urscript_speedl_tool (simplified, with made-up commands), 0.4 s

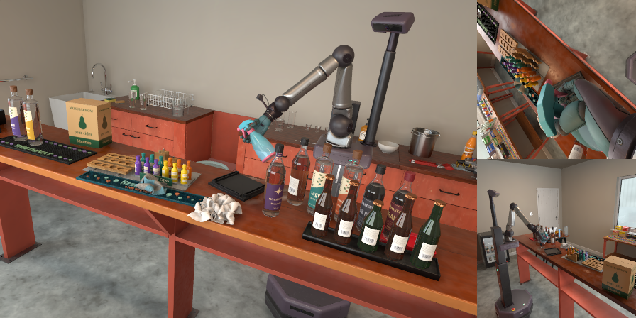R 71 439 1495, -57 21 -79, -31 84 45, 42, tips 15 19 124, 21 77 125, 3 76 125, -13 72 122, -28 75 109. Base. Camera 674, 3 35 93, 100 -9 0

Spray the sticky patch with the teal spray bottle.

speedl(in_tool([0.156, 0.065, 0.091, 0.41, -0.29, -0.20]), a=5)
rq_move(188)
set_thumb([0.000, 0.007, 0.000])
set_index([0.000, -0.003, 0.000])
set_middle([0.000, 0.000, 0.000])
set_ring([0.000, 0.000, 0.000])
set_little([0.000, 0.000, 0.000])
set_base([0.000, 0.000, 0.000])
